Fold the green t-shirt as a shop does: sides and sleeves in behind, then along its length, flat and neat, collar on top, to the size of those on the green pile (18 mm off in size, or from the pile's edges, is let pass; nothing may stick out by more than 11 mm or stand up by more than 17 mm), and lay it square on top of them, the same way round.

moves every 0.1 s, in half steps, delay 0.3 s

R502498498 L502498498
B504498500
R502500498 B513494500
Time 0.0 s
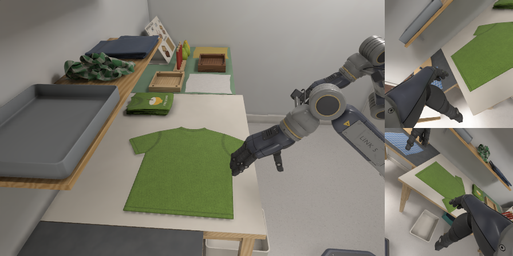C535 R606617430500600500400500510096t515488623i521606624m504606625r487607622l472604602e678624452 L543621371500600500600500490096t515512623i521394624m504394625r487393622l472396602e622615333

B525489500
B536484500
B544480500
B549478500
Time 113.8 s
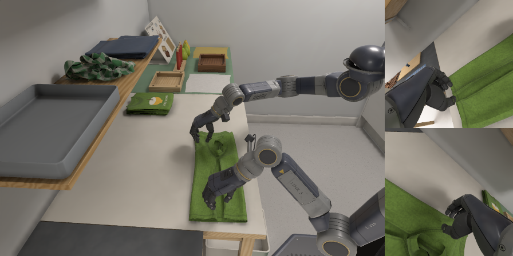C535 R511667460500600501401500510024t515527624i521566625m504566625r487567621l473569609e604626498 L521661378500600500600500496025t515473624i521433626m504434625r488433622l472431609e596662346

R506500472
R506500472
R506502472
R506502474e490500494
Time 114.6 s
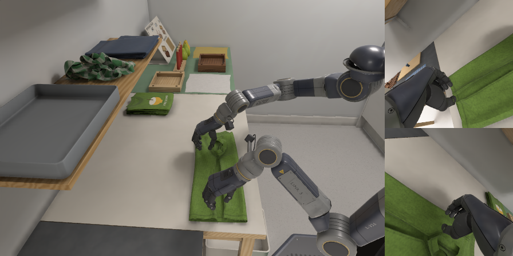C535 R513668448500600501401500510024t515527624i521566625m504566625r487567621l473569609e600627495 L521661378500600500600500496025t515473624i521433626m504434625r488433622l472431609e596662346

R502506486
R502510490
R500518492
R500522494
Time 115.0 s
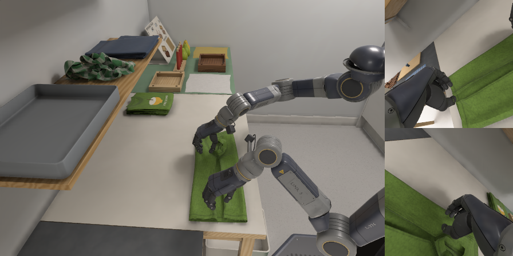C535 R513669445500600501401500510024t515527624i521566625m504566625r487567621l473569609e599628494 L521661378500600500600500496025t515473624i521433626m504434625r488433622l472431609e596662346

R500518496
R500512496
R494504498
R486500502
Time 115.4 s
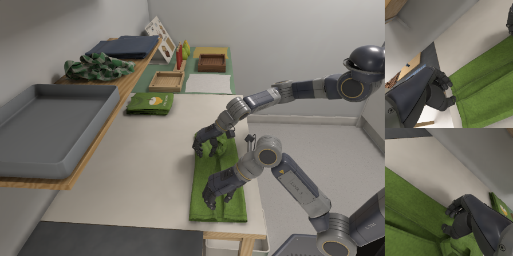C535 R513672443500600501401500510024t515527624i521566625m504566625r487567621l473569609e599630492 L521661378500600500600500496025t515473624i521433626m504434625r488433622l472431609e596662346

R482500504
R480500502
R484498500
R488498500
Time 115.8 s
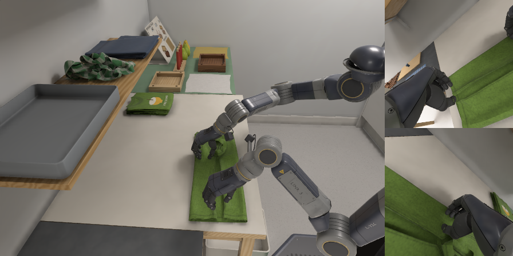C535 R512674443500600501401500510024t515527624i521566625m504566625r487567621l473569609e598630491 L521661378500600500600500496025t515473624i521433626m504434625r488433622l472431609e596662346

hold
R500498500
hold
hold
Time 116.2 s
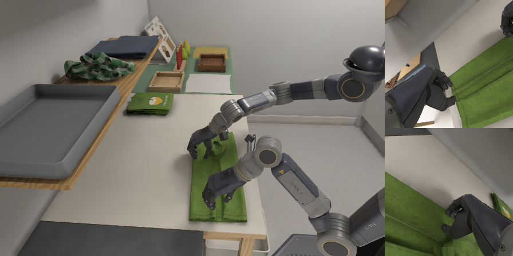C535 R508674444500600501401500510024t515527624i521566625m504566625r487567621l473569609e596630490 L521661378500600500600500496025t515473624i521433626m504434625r488433622l472431609e596662346

R502494498t500499500i500501500m500501500r500501500l500501500
R502490498t500497500i500503500m500503500r500503500l500503500
R502484498498498498500e494486504
R502480500498498496500t500496500i500504500m500504500r500504500l500504500
R502478502498500496500
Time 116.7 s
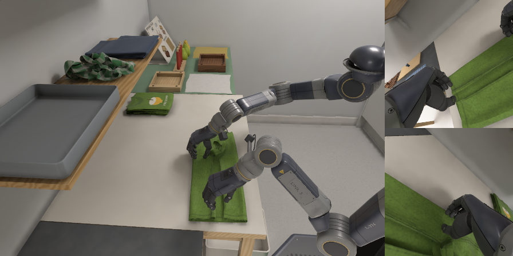C535 R507674444500600501401500510025t515527624i521566625m504567625r487567621l473569609e596629490 L521661378500600500600500496025t515473624i521433626m504434625r488433622l472431609e596662346

R504480500498500494500t500496500i500504500m500504500r500504500l500503500
R504482500500502494500l500503500
R506482502500504494500t500496500i500504500m500503500r500503500l500503500
R510484506498506494500m500503500r500503500l500503500
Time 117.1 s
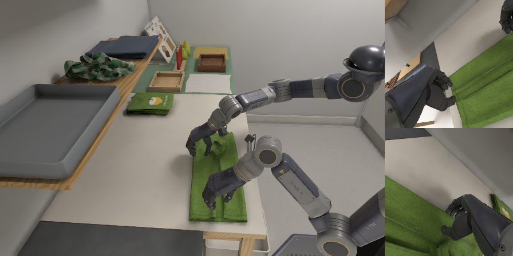C535 R508670444503600499401503510034t515522624i521571625m504571625r487572621l472574609e594626491 L521661378500600500600500496025t515473624i521433626m504434625r488433622l472431609e596662346

R514486506498506494500t501496500i500504500m500503500r500503500l500504500
R516488508500506494500t501496500i500503500m500504500r500504500l500504500
R520488508500506494500i500503500l500503500
R522488508500508494500t500496500i500504500m500504500r500504500l500503500
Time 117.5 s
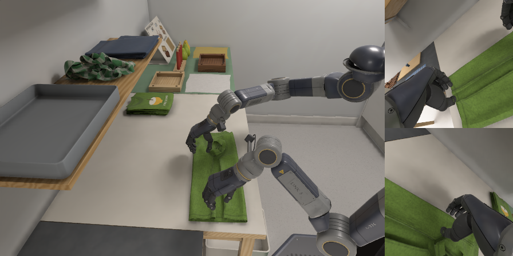C535 R509667445508600498401508513042t514519624i521575625m504575625r487576622l472578609e594624491 L521661378500600500600500496025t515473624i521433626m504434625r488433622l472431609e596662346

R524490510498508494500m500503500r500503500l500503500
R524492510498506494500t500496500i500504500m500504500r500504500l500504500
R524494510500506494500t500497500i500503500m500503500r500503500l500503500e506492508
R522496508500506494500t500496500i500503500m500503500r500503500l500503500
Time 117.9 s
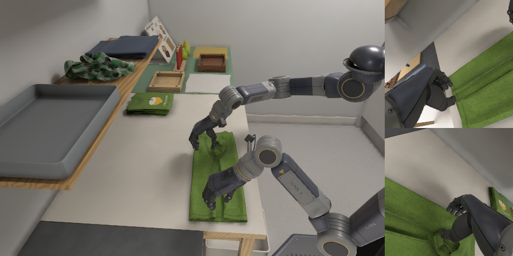C535 R513665447511599498402512517049t515515624i521579625m504579625r487579622l472582609e594624492 L521661378500600500600500496025t515473624i521433626m504434625r488433622l472431609e596662346

R522498508500508496500
R524500508498508496500
R524502510498506496500
R524502510500506498500
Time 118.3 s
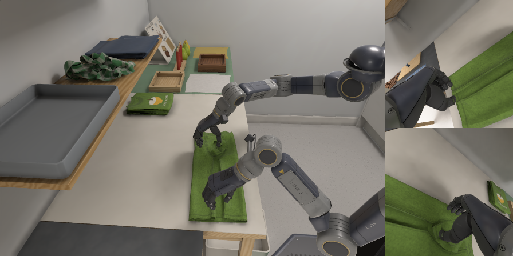C535 R518664449516599496404516522058t515511624i521583625m504583625r487584622l472586609e596623494 L521661378500600500600500496025t515473624i521433626m504434625r488433622l472431609e596662346

R524504508500506498500
R520506506500506496500
R516508504500506496500
R510514500
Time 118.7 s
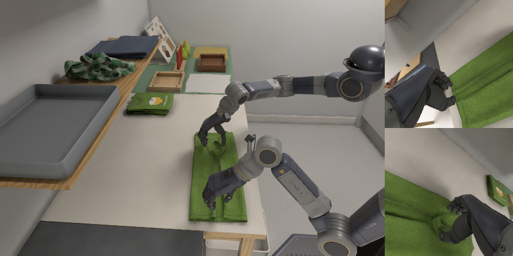C535 R523664452518598494405518527060t515509624i521584625m504584625r487584622l472587609e600624496 L521661378500600500600500496025t515473624i521433626m504434625r488433622l472431609e596662346

R506518498500502500500
R504520498
R504516498e504504500
R508510496500502500500e502500502
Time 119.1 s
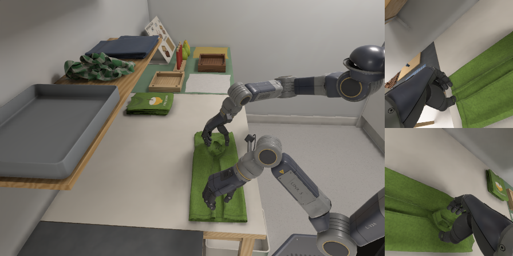C535 R526666453519598493407520530060t515509624i521584625m504584625r487584622l472587609e602626496 L521661378500600500600500496025t515473624i521433626m504434625r488433622l472431609e596662346

R510502494500504500500
R514498494500506500500
R518498492500506500500
R524498490500506500500
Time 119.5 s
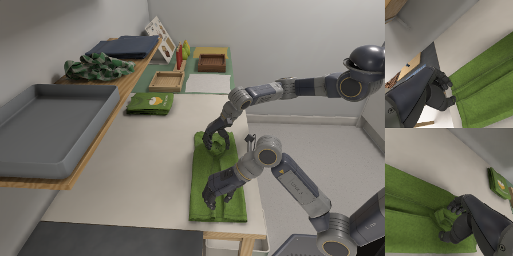C535 R527670453519598493407520531060t515509624i521584625m504584625r487585622l472587609e603627496 L521661378500600500600500496025t515473624i521433626m504434625r488433622l472431609e596662346

R526498488500506500500
R526498490
R524498490500504500500
R520498492
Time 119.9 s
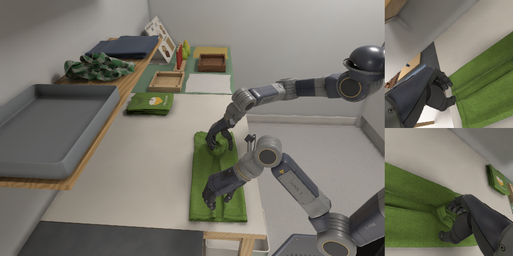C535 R531670451519598492409520536060t515509624i521584625m504584625r487585622l472587609e605629496 L521661378500600500600500496025t515473624i521433626m504434625r488433622l472431609e596662346

R514498492500502500500
hold
hold
R502498498
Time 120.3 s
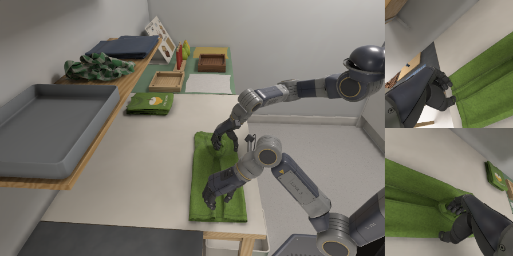C535 R535670449518598491410520538060t515509624i521584625m504584625r487585621l472587609e607630497 L521661378500600500600500496025t515473624i521433626m504434625r488433622l472431609e596662346

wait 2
R504498498
R506500498502502500500
R510500496
R512500494500504500500
R514502494500506500500
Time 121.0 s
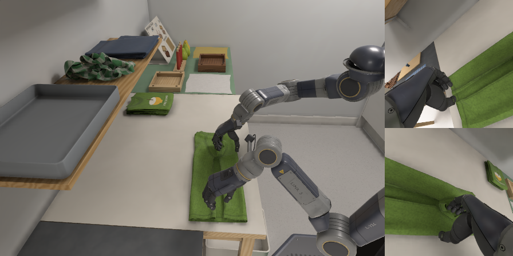C535 R536670449518598491410520539060t515509624i521584625m504584625r487585622l472587609e607630497 L521661378500600500600500496025t515473624i521433626m504434625r488433622l472431609e596662346

R516502494
R518500494500504498500e500498500
R518500494502506498500e500498502
R516500492502506500500e500502500
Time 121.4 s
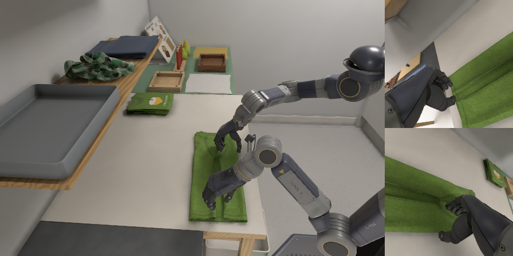C535 R538670448518598491411520541060t515509624i521584625m504584625r487585621l472587609e607631496 L521661378500600500600500496025t515473624i521433626m504434625r488433622l472431609e596662346

R516500492500506500500e502506498
R518500494500506500500e504506498
R516500492500506500500e502504498
R514500492500504500500
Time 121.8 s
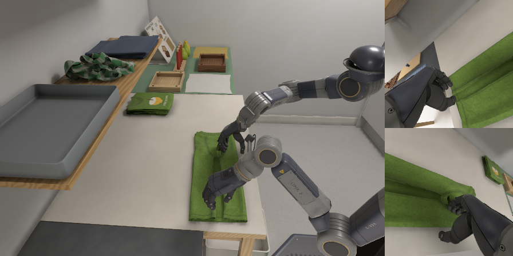C535 R541671447518598491413520545060t515509624i521584625m504584625r487585622l472587609e608631496 L521661378500600500600500496025t515473624i521433626m504434625r488433622l472431609e596662346

R514500494500504500500
R512500496
R508498496500502500500
hold
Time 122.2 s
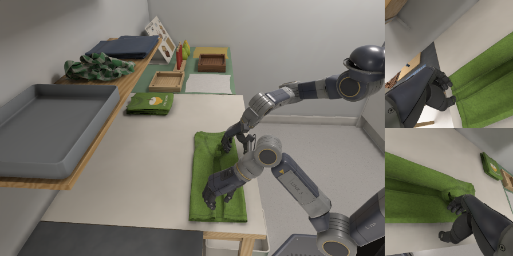C535 R545671446518598490415521548060t515509624i521584625m504584625r487585622l472587609e609633496 L521661378500600500600500496025t515473624i521433626m504434625r488433622l472431609e596662346

hold
hold
R500494500t500501500i500499500m500499500l500499500
R500490500502504502500r500497500l500497500
